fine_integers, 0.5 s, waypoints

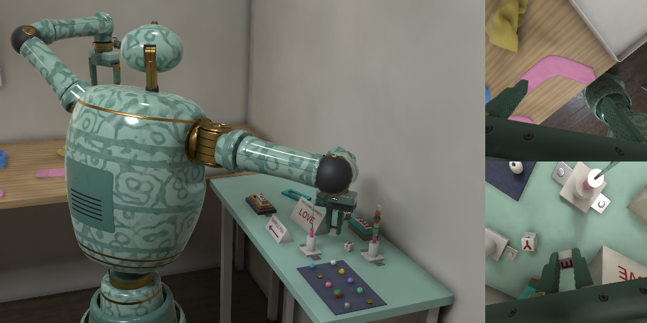R 392 -445 46, 0 -1 -100, -23 97 -1, 19. L 350 476 335, 0 0 -100, 0 -100 0, 110. Base. Camera -990 -1111 823, 76 55 -36, 60 -80 3
39181,-44450,4593,3651,-31179,96,1886,34959,47582,33508,-31411,-13,20,11000,0,0,0

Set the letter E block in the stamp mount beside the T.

38231,-33704,9859,-7388,-30436,10,1278,34945,47626,33494,-31414,-13,7,11000,-5,11,5
